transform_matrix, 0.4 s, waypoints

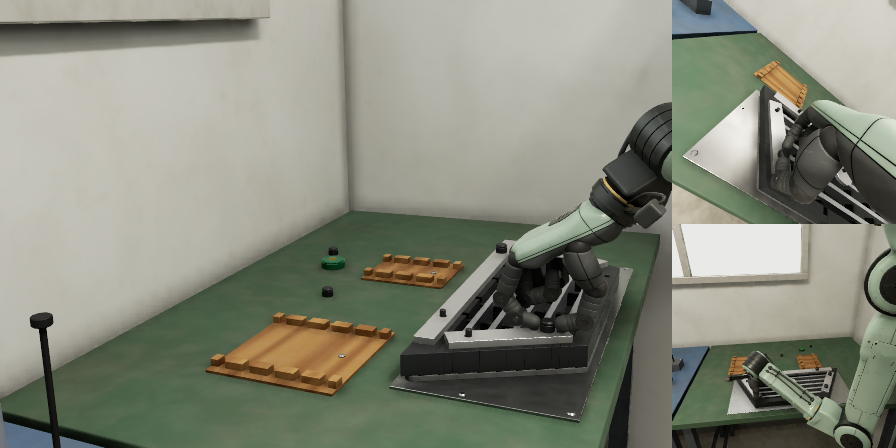R 429 268 49, 0 0 -100, 99 -13 0, 7, tips 22 37 129, 24 71 131, 8 54 76, -14 52 67. Base. Camera 387 1175 417, 31 -92 -25, -95 -31 -4
matrix: 0.132 0.991 0.005 0.429 0.991 -0.132 -0.001 0.268 0.000 0.005 -1.000 0.049; gripper: 0.007; thumb: 0.022 0.037 0.129; index: 0.024 0.071 0.131; middle: 0.008 0.054 0.076; ring: -0.014 0.052 0.067
base: 0.000 0.000 0.000

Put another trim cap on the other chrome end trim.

matrix: 0.132 0.991 0.005 0.429 0.991 -0.132 -0.001 0.268 -0.001 0.005 -1.000 0.054; gripper: 0.015; thumb: 0.022 0.030 0.129; index: 0.023 0.080 0.131; middle: 0.008 0.053 0.080; ring: -0.014 0.051 0.071
